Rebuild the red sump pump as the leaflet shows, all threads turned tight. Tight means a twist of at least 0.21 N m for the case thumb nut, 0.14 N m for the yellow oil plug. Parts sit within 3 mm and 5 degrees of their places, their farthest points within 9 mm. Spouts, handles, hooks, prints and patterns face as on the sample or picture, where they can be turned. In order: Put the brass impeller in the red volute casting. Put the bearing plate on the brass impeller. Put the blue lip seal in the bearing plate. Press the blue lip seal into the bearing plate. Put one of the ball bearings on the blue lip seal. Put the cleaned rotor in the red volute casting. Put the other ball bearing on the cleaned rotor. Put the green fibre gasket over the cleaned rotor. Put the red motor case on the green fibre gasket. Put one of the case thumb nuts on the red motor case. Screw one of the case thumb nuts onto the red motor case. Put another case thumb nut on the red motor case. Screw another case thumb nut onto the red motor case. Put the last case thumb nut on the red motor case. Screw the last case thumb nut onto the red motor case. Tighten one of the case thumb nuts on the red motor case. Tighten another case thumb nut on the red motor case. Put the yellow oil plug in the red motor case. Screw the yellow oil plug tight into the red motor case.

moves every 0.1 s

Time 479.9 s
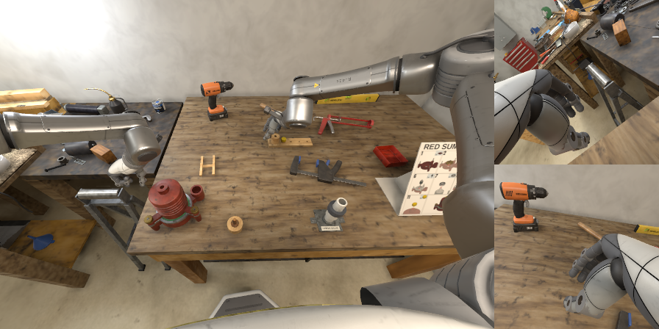C549 R524621397459591510524500597031t515527634i525574636m507574635r489543571e604532329 L402635347493600495600507496034t514474634i526425635m506424636r489456571e373544297

L517501527496482501500
L521502524495481500500
L524503519495481500500e540510531
L526504515496482500500e543503530
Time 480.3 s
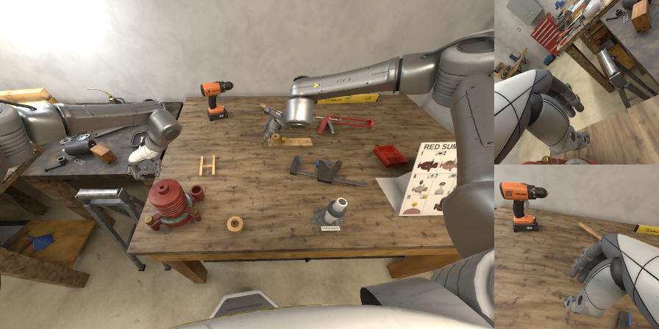C549 R524621397459591510524500597031t515527634i525574636m507574635r489543571e604532328 L412636357496599485597508524034t514474634i526425635m506424636r489456571e388550309

L528504512497482499500e542501526
L529505507496481499500e539506521
L529507499496481498500e534508517
L526507494497483498500e524512511
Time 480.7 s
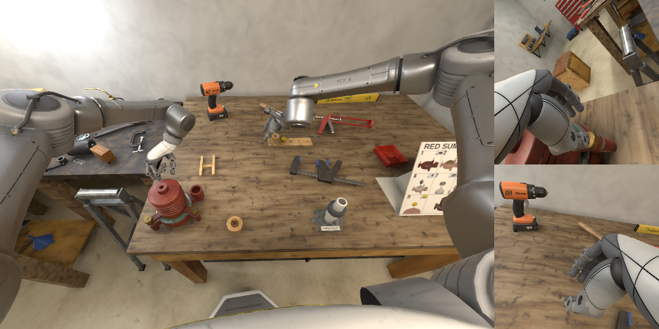C549 R524621397459591510524500597031t515527634i525574636m507574635r489543571e604531328 L423639359502598479588509547034t514474634i526425635m506424636r489456571e404551318

L515504495498490499500e514510505
Le507507502
L499499498
hold
